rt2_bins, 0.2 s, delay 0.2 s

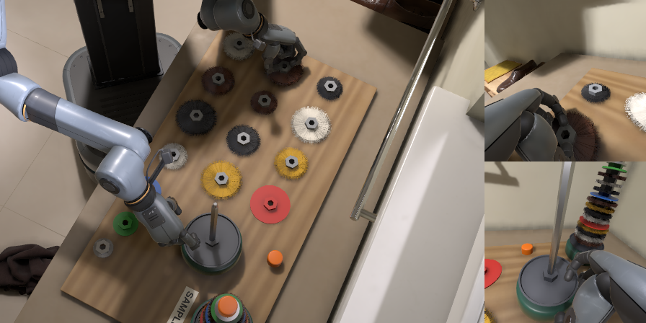R 648 17 87, -10 39 -92, 99 15 -4, 30, tips 17 15 108, 27 78 109, 6 44 73, -13 41 65. L 302 355 27, 41 5 -91, 23 -97 5, 12, tips 17 -25 107, 26 -64 109, 6 -44 70, -13 -40 62. Base. Camera 1055 -70 1463, -35 16 -92, 28 96 7

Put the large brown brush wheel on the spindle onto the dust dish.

0 94 139 127 128 128 141 178 128 128 128 128 128 128 128 128 128 128 128 128 162 123 139 128 128 125 228 128 128 128 128 128 128 128 128 127 128 128 127 128 128 128
